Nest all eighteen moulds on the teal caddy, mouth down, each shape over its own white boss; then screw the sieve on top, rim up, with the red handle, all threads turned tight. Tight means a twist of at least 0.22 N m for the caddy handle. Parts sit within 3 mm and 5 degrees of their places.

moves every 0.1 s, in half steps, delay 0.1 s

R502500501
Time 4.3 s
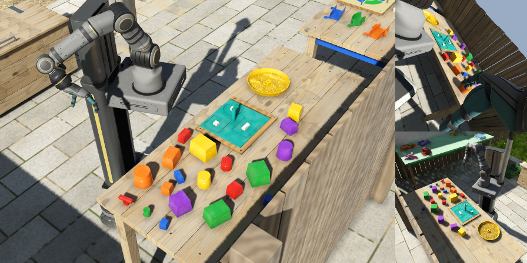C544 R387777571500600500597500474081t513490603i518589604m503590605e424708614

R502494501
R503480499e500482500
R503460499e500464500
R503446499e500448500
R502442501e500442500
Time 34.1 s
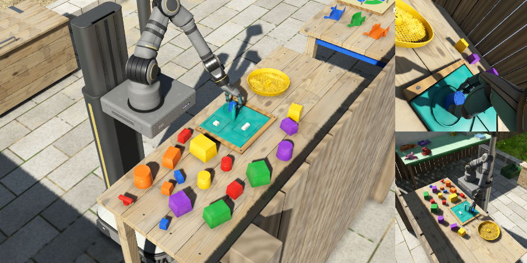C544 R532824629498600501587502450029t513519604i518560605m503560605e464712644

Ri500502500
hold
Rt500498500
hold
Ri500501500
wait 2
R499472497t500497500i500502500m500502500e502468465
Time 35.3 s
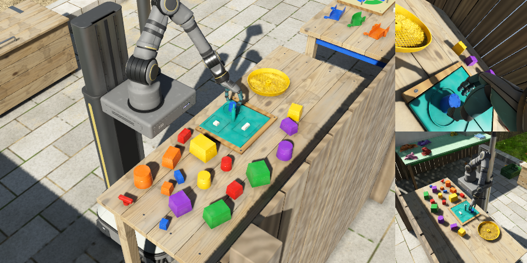C544 R532817629499600501587502450041t513513604i518566605m503566605e464705636

R512394447
R522434415
R530474390
R531504373
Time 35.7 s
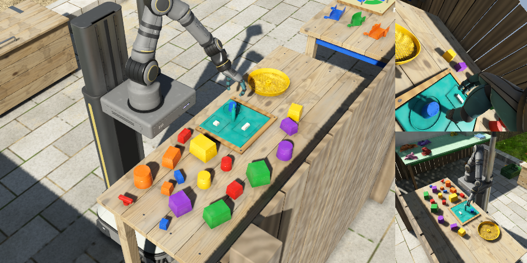C544 R533800623499600501587502450047t513510604i518569605m503569605e459695619

R527518366498500499500
R519524364
R509528361
R499528361
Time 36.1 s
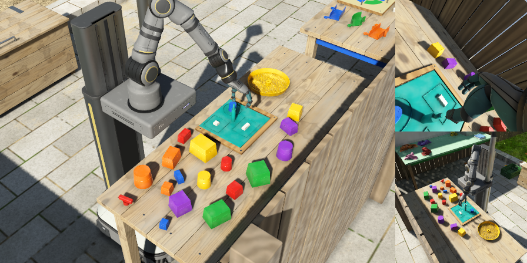C544 R538802603499600501587502450047t513509604i518569605m503570605e463695616

R488526362
R479522364
R473518364499500497500e573572548
R462520367e579568516
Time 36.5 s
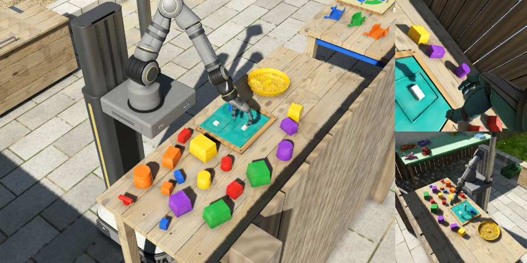C544 R537807581498600501587502450047t513509604i518569605m503570605e472703626

R453522368e581562489
R443524374499500497500e578554465
R439526379e575550448
R444530397e566548443
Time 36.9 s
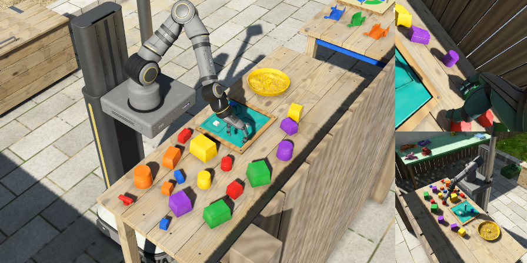C544 R530810561499600500587501450047t513509604i518569605m503570605e484713626

R454532419e556546448
R470528449
R484520472
hold
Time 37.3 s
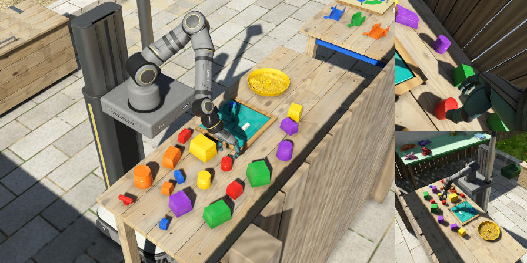C544 R523815547499600500587500450047t513509604i518569605m503570605e493720618

hold
hold
hold
R498506499
R498514499501500498500
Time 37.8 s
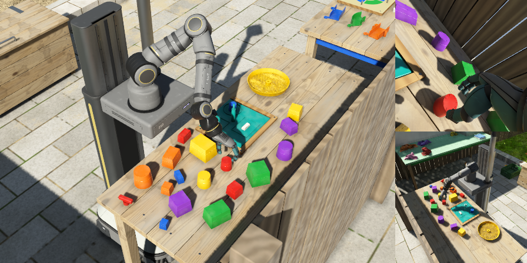C544 R522816545499600500587500450047t513509604i518569605m503570605e495722617

R498528499
R498538499t500504500i500497500m500497500
R499542497t500506500i500491500m500492500
R499538497t500506500i500489500m500489500
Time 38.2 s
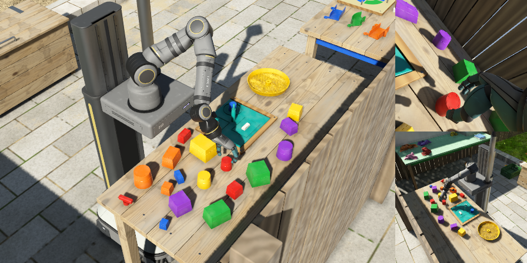C544 R522820545500600500587500450046t513510604i518569605m503569605e497724617

R499526497t500505500i500495500m500495500
Rt500499500i499500500m501500500
Rt500505499i500499499m500500499
R500504500t500510498i500495499m500497499
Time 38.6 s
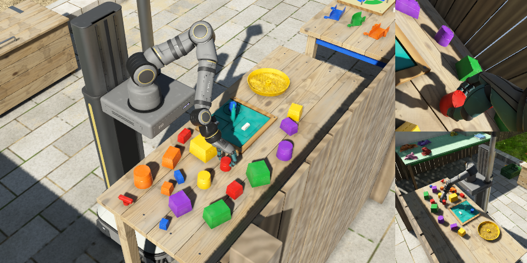C544 R522825545500600500587500450037t513513605i518562605m503563605e499728616

Rt501513498i500493499m500496499
hold
Rt501512498i500492499m500495499
Re493472475
Re482444444
